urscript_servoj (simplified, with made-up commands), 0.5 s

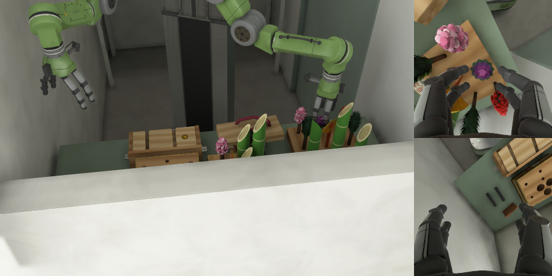R joints -5 7 72 35 118 151 41, 565 -152 304, 0 0 -100, 14 99 0, 126, tips 18 -74 147, 18 74 147, -18 74 147, -18 -74 147. L joints 80 -15 43 69 42 -121 -45, 149 566 89, 1 -1 -100, -99 12 -1, 52, tips 18 34 146, 18 -34 147, -18 -34 147, -18 34 147. Torso joints 805. Base. Camera 1433 644 1188, -66 -27 -70, -35 94 -3
right: servoj([-0.0911, 0.1146, 1.2558, 0.6165, 2.0563, 2.6278, 0.7132])
right: rq_move(0)
right: set_thumb([0.018, -0.074, 0.147])
right: set_index([0.018, 0.074, 0.147])
right: set_middle([-0.018, 0.074, 0.147])
right: set_ring([-0.018, -0.074, 0.147])
left: servoj([1.3970, -0.2547, 0.7457, 1.2110, 0.7384, -2.1185, -0.7895])
left: rq_move(151)
left: set_thumb([0.018, 0.034, 0.146])
left: set_index([0.018, -0.034, 0.147])
left: set_middle([-0.018, -0.034, 0.147])
left: set_ring([-0.018, 0.034, 0.147])
set_torso([0.805])
set_base([0.000, 0.000, 0.0000])

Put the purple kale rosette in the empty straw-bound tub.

left: servoj([1.3924, -0.2441, 0.7181, 1.2044, 0.7085, -2.0735, -0.8148])
left: rq_move(150)
set_base([0.000, 0.000, -0.0003])
